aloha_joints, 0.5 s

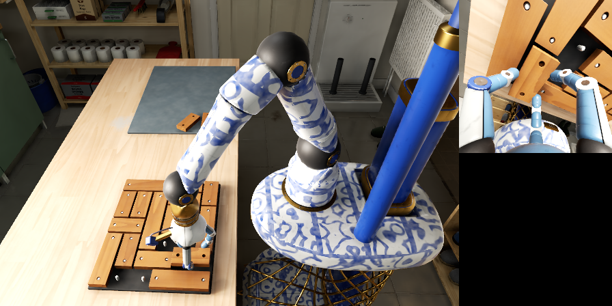R joints -37 22 -9 122 5 36 116, 389 190 52, 0 0 -100, -2 -100 0, 56, tips 0 -39 147, 29 19 146, -28 19 146. Torso joints 566. Base. Camera 273 640 822, 2 -73 -68, -100 -2 -1
[-0.654, 0.392, -0.150, 2.125, 0.096, 0.634, 2.033, 0.39, 0.000, -0.039, 0.147, 0.029, 0.019, 0.146, -0.028, 0.019, 0.146, 0.566, 0.000, 0.000, 0.000]

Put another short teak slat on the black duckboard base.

[-0.658, 0.401, -0.149, 2.144, 0.096, 0.597, 2.037, 0.29, 0.000, -0.032, 0.145, 0.027, 0.015, 0.145, -0.026, 0.015, 0.145, 0.566, 0.000, 0.000, 0.000]
